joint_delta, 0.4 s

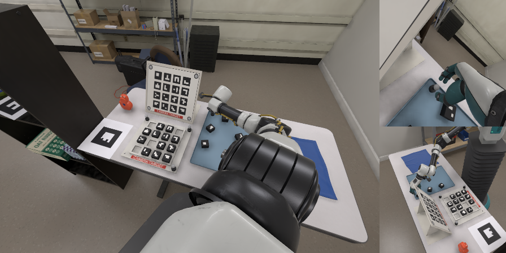R joints -6 54 72 26 -48 56, 357 -684 65, 0 0 -100, 57 -82 0, 32, tips 15 24 124, 24 70 125, 6 70 125, -10 40 66, -22 39 59. Torso joints 415. Base. Head -50 51. Camera 42 -65 732, 40 -48 -78, -77 -64 0

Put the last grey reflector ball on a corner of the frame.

R510490490492502493501t500500500i500500500l500500500 B500500500
